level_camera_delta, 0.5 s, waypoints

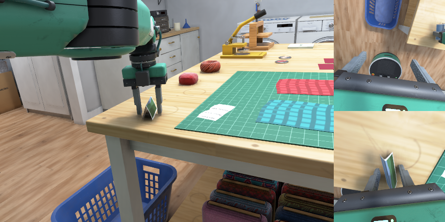R -71 247 691, 0 100 -1, 99 0 -10, 46. L -338 5 750, 0 100 0, 87 0 -50, 110. Camera 1043, -3 35 94, 100 9 0

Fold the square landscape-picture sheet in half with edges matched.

R500473500500500500500 L500500500500500500500
